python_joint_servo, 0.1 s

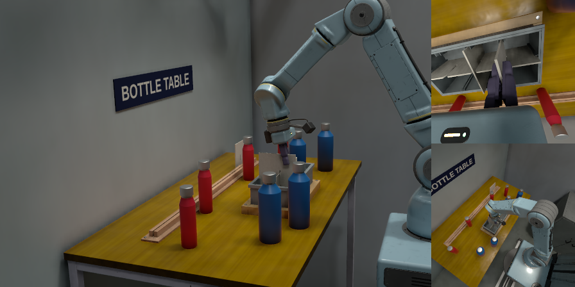R joints 7 22 1 113 -20 66 -24, 462 -50 142, -20 0 -98, 0 100 0, 2. Torso joints 540. Base. Camera 79 1335 515, 39 -90 -22, -92 -39 -4
arm.servo_j([0.125, 0.388, 0.014, 1.970, -0.348, 1.160, -0.413])
arm.gripper.move(0.002)
torso.move(0.540)
base.move(0.000, 0.000, 0.000)

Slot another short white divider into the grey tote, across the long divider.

arm.servo_j([0.123, 0.438, 0.011, 2.003, -0.318, 1.058, -0.376])
arm.gripper.move(0.000)
